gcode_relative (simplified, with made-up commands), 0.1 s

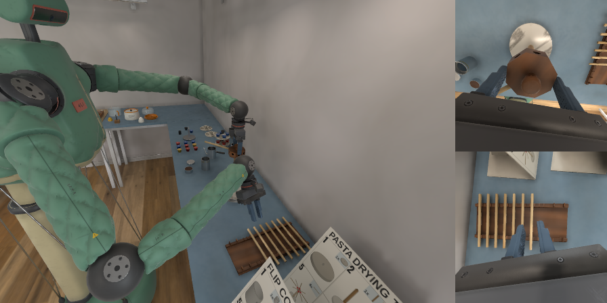R 798 -392 182, 18 -44 -88, -92 -39 1, 23. L 818 -16 293, 0 0 -100, -2 -100 0, 83. Base. Camera 534 -930 789, 22 85 -48, 97 -23 3

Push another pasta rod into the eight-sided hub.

T1 G91 G1 X5.4 Y-7.9 Z-20.1 A-0.7 B-0.3 C-3.3 S22.7
T2 G91 G1 X0.0 Y0.0 Z0.0 A0.0 B0.0 C-3.2 S73.6
